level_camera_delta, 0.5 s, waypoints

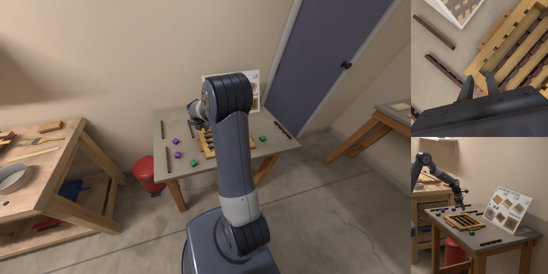R -14 579 600, 14 93 35, 94 -1 -33, 28. Base. Camera 653, 0 73 68, 100 0 0

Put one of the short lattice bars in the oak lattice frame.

R425510541498435501500 B500500500
